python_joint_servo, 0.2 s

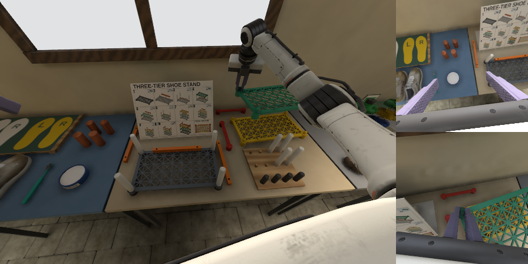R joints 77 30 -49 56 42 -95 42, 686 -380 254, 34 -23 -91, -51 -86 3, 15. L joints -16 117 38 103 112 -78 18, 479 368 419, 41 -7 -91, -18 -98 0, 128. Torso joints 395. Base. Head -15 47. Camera 147 -21 584, 66 -18 -73, -26 -97 0
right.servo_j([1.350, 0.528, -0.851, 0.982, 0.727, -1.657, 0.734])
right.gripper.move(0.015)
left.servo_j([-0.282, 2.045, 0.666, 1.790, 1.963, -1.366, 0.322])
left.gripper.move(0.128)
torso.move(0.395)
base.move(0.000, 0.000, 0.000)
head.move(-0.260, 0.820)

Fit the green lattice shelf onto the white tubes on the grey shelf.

right.servo_j([1.413, 0.530, -0.832, 1.052, 0.747, -1.767, 0.705])
right.gripper.move(0.000)
left.servo_j([-0.281, 2.043, 0.665, 1.792, 1.962, -1.367, 0.323])
